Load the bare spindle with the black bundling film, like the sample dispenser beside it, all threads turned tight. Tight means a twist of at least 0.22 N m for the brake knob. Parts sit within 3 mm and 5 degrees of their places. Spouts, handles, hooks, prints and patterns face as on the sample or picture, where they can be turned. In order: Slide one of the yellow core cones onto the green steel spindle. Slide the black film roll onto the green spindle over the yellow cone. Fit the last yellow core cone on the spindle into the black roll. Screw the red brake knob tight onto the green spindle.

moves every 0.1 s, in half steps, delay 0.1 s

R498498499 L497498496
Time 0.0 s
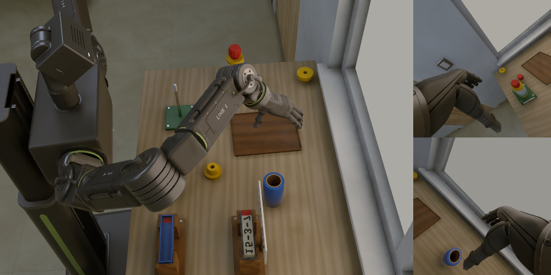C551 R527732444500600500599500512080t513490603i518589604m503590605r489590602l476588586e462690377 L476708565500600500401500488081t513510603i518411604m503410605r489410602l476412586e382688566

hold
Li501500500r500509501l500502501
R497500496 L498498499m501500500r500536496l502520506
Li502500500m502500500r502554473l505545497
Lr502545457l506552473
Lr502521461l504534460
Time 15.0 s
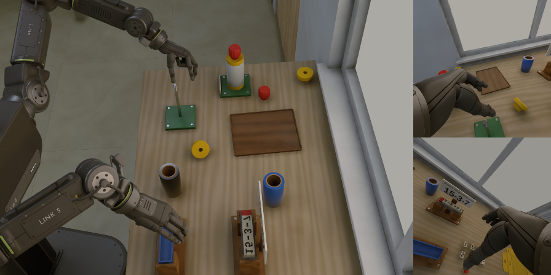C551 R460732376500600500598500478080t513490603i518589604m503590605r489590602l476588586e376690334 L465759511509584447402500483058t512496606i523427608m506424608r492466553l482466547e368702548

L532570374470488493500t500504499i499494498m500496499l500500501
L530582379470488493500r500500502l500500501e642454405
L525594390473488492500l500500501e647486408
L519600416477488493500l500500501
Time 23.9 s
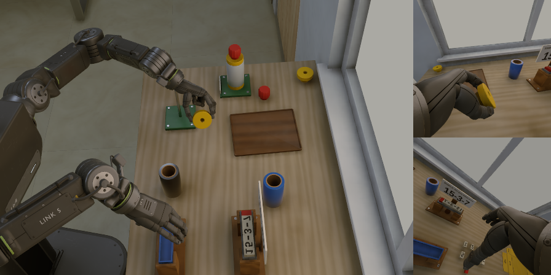C551 R460732376500600500598500478080t513490603i518589604m503590605r489590602l476588586e376690334 L477772486509584446402500483047t512486604i520425607m506428606r491464547l482465543e392756549

L509522518545522503500
L509522518545524503500
L508522515544524501500e529494485
L508522515544524501500e524480491
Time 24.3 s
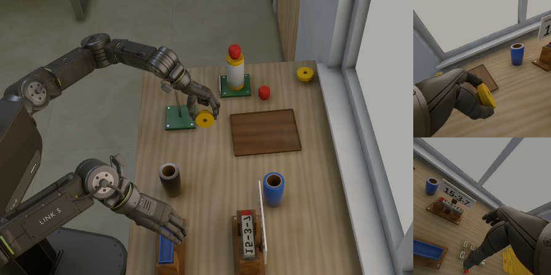C551 R460732376500600500598500478080t513490603i518589604m503590605r489590602l476588586e376690334 L478776489502594465400500494047t512486604i520425607m506428606r491464547l482465543e396757546

L507522514545522499500e520478494
L507522514544522496500e519480493
L507524514544522496500e517488492
L507524514543524494500
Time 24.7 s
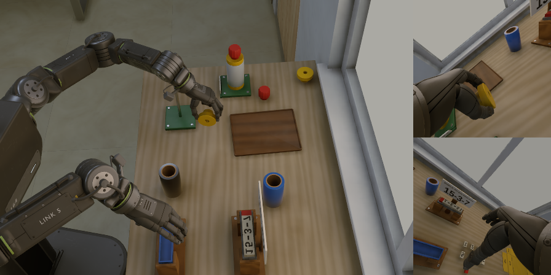C551 R460732376500600500598500478080t513490603i518589604m503590605r489590602l476588586e376690334 L480780492499599489400500507047t512486604i520425607m506428606r491464547l482465543e399754545

L505524513543524494500
L505524513544524492500
L505524513542524491500t503475494m499520494
L504526515543522489500
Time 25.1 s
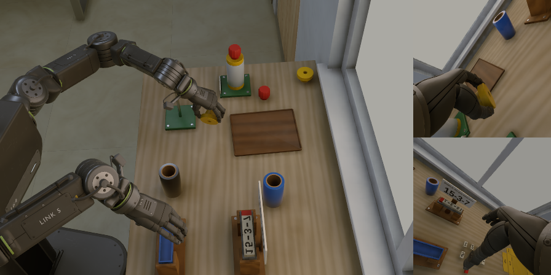C551 R460732376500600500598500478080t513490603i518589604m503590605r489590602l476588586e376690334 L482785496504599516402500522047t512486604i520425607m506428606r491464547l482465543e401754543

L504526515542522486500
L504528515542524486500
L504530515541524484500
L504532515541524484500
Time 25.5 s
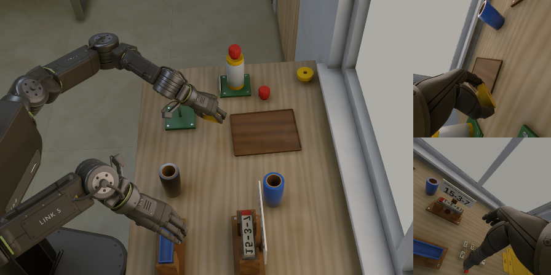C551 R460732376500600500598500478080t513490603i518589604m503590605r489590602l476588586e376690334 L483788499513593535406500533047t513486605i519425607m506428606r491464547l482465543e401755543

L503534517540524481500
L503536517538524480500
L503538517538522480500
L502538514533520482500
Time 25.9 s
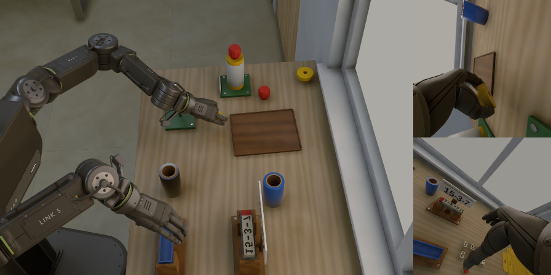C551 R460732376500600500598500478080t513490603i518589604m503590605r489590602l476588586e376690334 L484794502528581552411501546047t513486605i519425607m506428606r491464547l482465543e399756544

L501536512527518484500
L499532506518512489500
L498528504512508493500
L497518501
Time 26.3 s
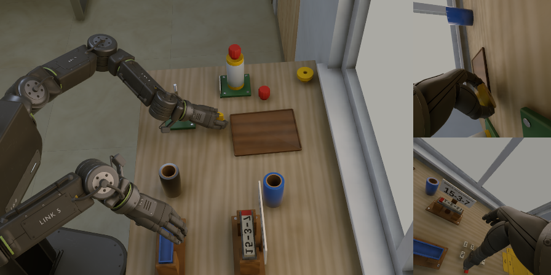C551 R460732376500600500598500478080t513490603i518589604m503590605r489590602l476588586e376690334 L486800505541567562417500555047t513486605i519425607m506429606r491464547l482465543e397759545

Lt500475494
hold
hold
hold
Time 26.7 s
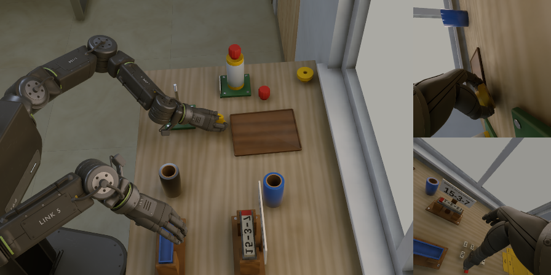C551 R460732375500600500598500478080t513490603i518589604m503590605r489590602l476588586e376690334 L486802505543566562417500556047t512486605i519425607m505428606r491464547l482465543e397759545

hold
Lt501481496i500506500m500516496
Lt500494499i500502500m500505499
L498496499t500501500i500499500m500499500
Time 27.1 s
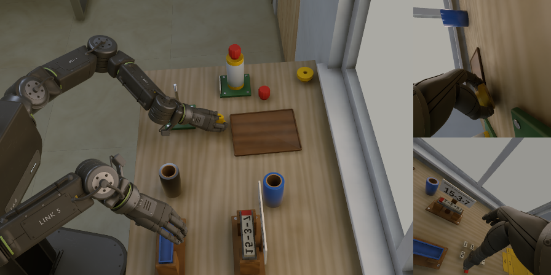C551 R460732375500600500598500478080t513490603i518589604m503590605r489590602l476588586e376690334 L486802505542566562417500556047t512487604i520425607m505428605r491464547l482465543e397759545

L498492499t500501500i500499500m500498500
L498480499t500502500i500498500m500498500
L498468499t500502500i500498501m500497500
L497456501494500504500t500506500i500495500m500496500r500501501l500501501
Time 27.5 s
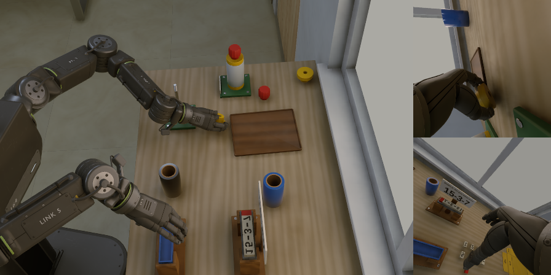C551 R460732376500600500598500478080t513490603i518589604m503590605r489590602l476588586e376690334 L486801505542566562417500556051t512489604i520423607m505427605r491464547l482465543e397759545

L499450502485498508500t501509500i500494499m500497500r500502503l500500502
L501456503473496516500r500501505l500501503
L501466503466494521500l501502505
L501474503460494525500i500499499r500500502
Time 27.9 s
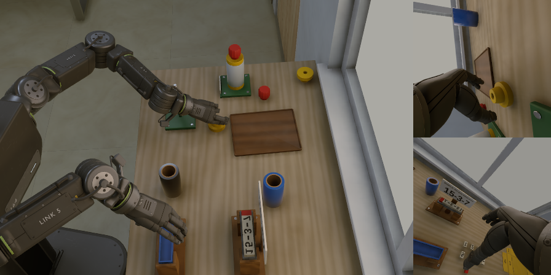C551 R460732376500600500598500478080t513490603i518589604m503590605r489590602l476588586e376690334 L486794505538574556416501555063t512497604i520418607m505423605r491466551l481466545e397756546

L500480504457494526500i500499499r500500502l500500502
L500480504457494526500i500501499l500500501
L502482505457494526500i501498498r500500502l500500502
L502482505457494526500i500501498l500500501
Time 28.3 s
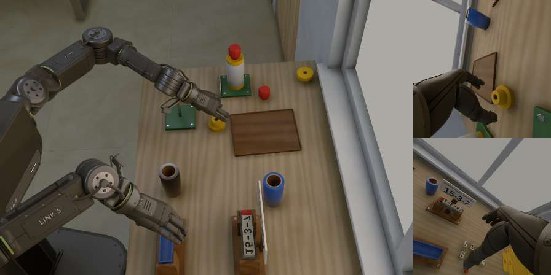C551 R460732376500600500598500478080t513490603i518589604m503590605r489590602l476588586e376690334 L486792506524589538415500552063t513498604i519422607m505423605r491466553l482467548e396752547

L502484505455494525500i501500498r500500502l501500501
L501486507455494525500i500503499
L501486507453494524500
L500486509453494524500
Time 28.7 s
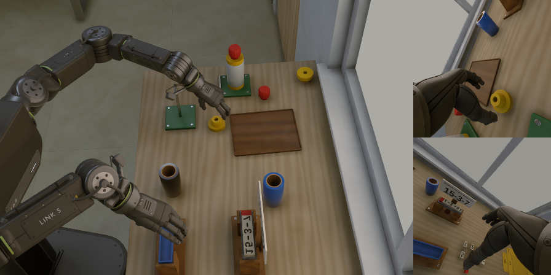C551 R460732376500600500598500478080t513490603i518589604m503590605r489590602l476588586e376690334 L486790506509598515413500549062t513498604i520423605m505423605r491466555l482467550e397751547

L498488508454494523500
L498496508456494524500
L498504508456494524500
L500508509454494523500
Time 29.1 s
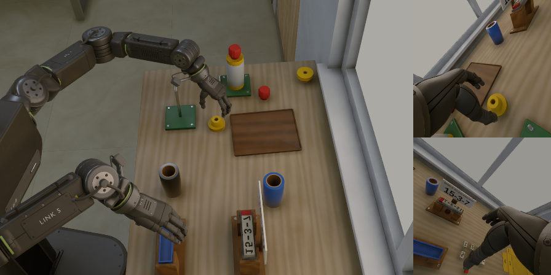C551 R460732376500600500598500478080t513490603i518589604m503590605r489590602l476588586e376690334 L485789507495599489411500546062t513498604i520424605m505423605r491466555l482467550e397751547

L501512507455494521500
L499512506460494519500
L498514504466494515500
L499514502475496510500
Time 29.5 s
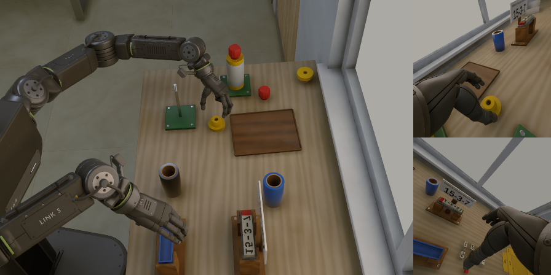C551 R460732376500600500598500478080t513490603i518589604m503590605r489590602l476588586e376690334 L486791507484592465410500543062t513498604i520424605m505423605r491466555l482467550e399754545

L498516499483498508500
L498512499
hold
hold
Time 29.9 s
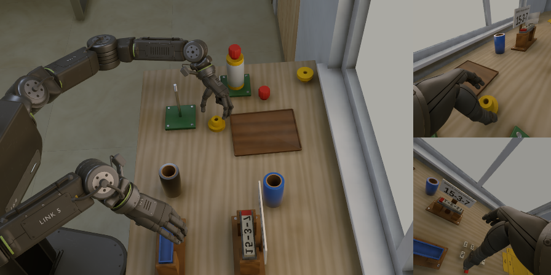C551 R460732376500600500598500478080t513490603i518589604m503590605r489590602l476588586e376690334 L486793507480588456409500542062t513498604i520424605m505423605r491466555l482467550e400757544

hold
L501510498t500497500i500503500m500503500
L504522495t500495500i500505500m500505500
L504534495t500495500i500505500
L504536495t500495500i500505500m500505500
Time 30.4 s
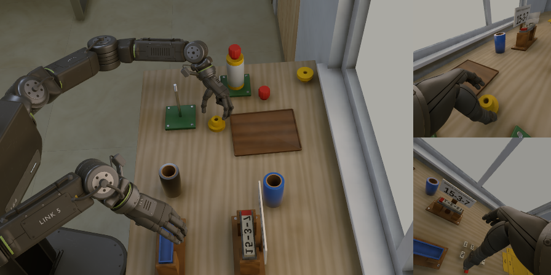C551 R460732376500600500598500478080t513490603i518589604m503590605r489590602l476588586e376690334 L486794507480588456409500542057t513496604i520426605m505426605r491466555l482467550e400758543

L501532498t500495500i500505500m500505500
L498524499t500495500i500505500m500505500
Lt500496500i500505500m500505500
Lt500496500i500505500m500505500
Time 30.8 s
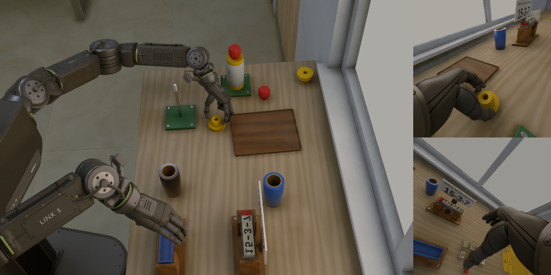C551 R460732376500600500598500478080t513490603i518589604m503590605r489590602l476588586e376690334 L487800507480588456409500542045t513490604i520432605m505432605r491466555l482467550e401760542

L498500499t500496500i500505500m500505500
Lt500496500i500505500m500505500
Lt500496500i500505500m500505500
Lt500496500i500505500m500505500
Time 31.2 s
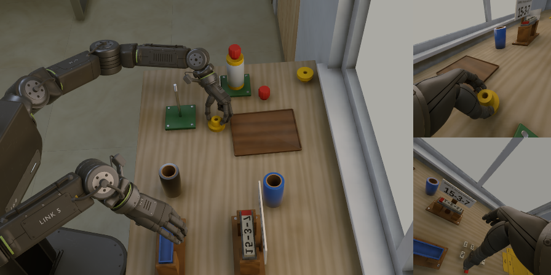C551 R460732376500600500598500478080t513490603i518589604m503590605r489590602l476588586e376690334 L487801507480588456409500542035t513485604i520438605m505438605r491466555l482467550e401760542

Lt500496500i500505500m500506500
Lt500501500i500505500m500500499
Lt500495499i500502500m500503499
Lt501485497i499505499m500506498r500500498l500500499
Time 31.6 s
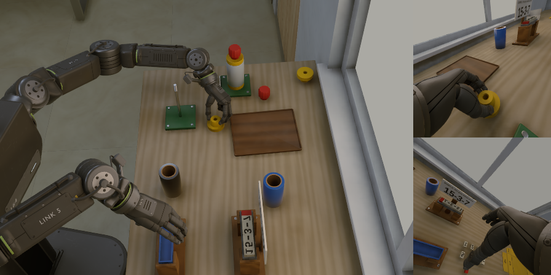C551 R460732376500600500598500478080t513490603i518589604m503590605r489590602l476588586e376690334 L487801507480588456409500542031t513485605i520443606m505441605r491466555l482467550e401760542

Lt502476494i499508497m500510497l500500498
Lt502476494i499510497m499511496r500500498
Lt501476493i498511496m499513495r500500498l501500498
Lr500500498l501500498
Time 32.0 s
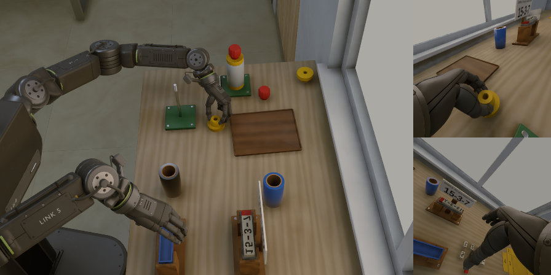C551 R460732376500600500598500478080t513490603i518589604m503590605r489590602l476588586e376690334 L487801507480588456409500542027t513482604i520444605m505441605r491466553l482467548e401760542

L496488500500498500500i498511497r500500498
L496468505500496500500r500500498l500500498
L491440520501488498500
L482414538501478498500r500500498l500500498
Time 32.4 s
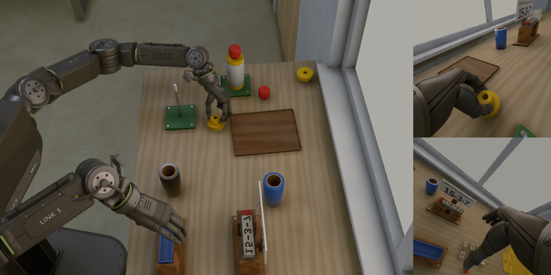C551 R460732376500600500598500478080t513490603i518589604m503590605r489590602l476588586e376690334 L487799508481588456408500540027t513482604i520444605m505442605r492466551l482467546e400760542

L472394555500468500500
L460382563500460500500r500499498l500499498
L449376562498456499500
L437374554498452499500
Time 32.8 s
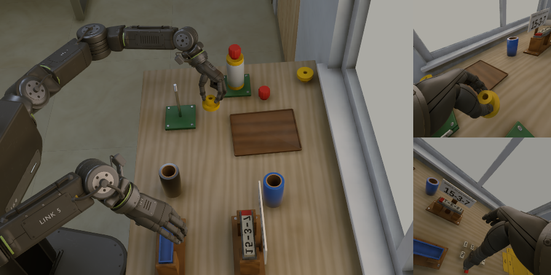C551 R460732376500600500598500478080t513490603i518589604m503590605r489590602l476588586e376690334 L482780518491588453402501520027t513482604i520444605m505442605r492465548l482466544e389746552

L427374543500452500500e396374533
L418376528499454502500r500499499l500499499e392374518
L414388515499460502500e394390505
L414408504497468501500
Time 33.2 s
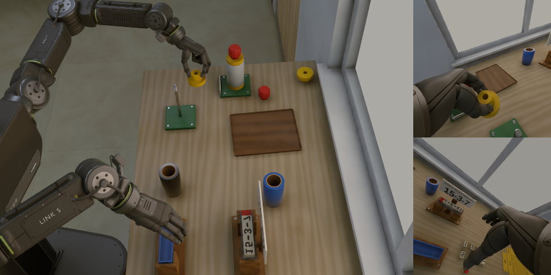C551 R460732376500600500598500478080t513490603i518589604m503590605r489590602l476588586e376690334 L472762524503588453400501496027t513482604i520444605m505442605r492465548l482465543e376730556

L428440497497478501500
L452476495499488502500
L475498497500494500500
L490506498
